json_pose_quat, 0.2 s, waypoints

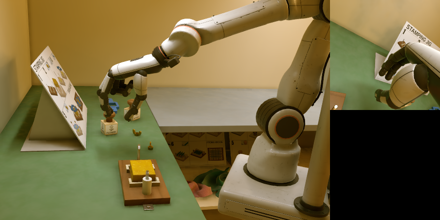R 503 199 143, 18 5 -98, 94 28 19, 36, tips 21 38 176, 34 95 178, 9 95 178, -14 57 94, -30 55 85. Base. Camera 39 1063 467, 33 -89 -30, -93 -37 7
{"arm": {"position": [0.503, 0.199, 0.143], "rotation": [0.059, 0.595, 0.798, 0.074], "gripper": 0.036, "thumb": [0.021, 0.038, 0.176], "index": [0.034, 0.095, 0.178], "middle": [0.009, 0.095, 0.178], "ring": [-0.014, 0.057, 0.094], "little": [-0.030, 0.055, 0.085]}, "base": [0.000, 0.000, 0.000]}

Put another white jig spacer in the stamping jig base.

{"arm": {"position": [0.539, 0.156, 0.141], "rotation": [0.068, 0.599, 0.794, 0.074], "thumb": [0.020, 0.037, 0.176], "index": [0.034, 0.096, 0.177]}, "base": [0.000, 0.000, -0.001]}
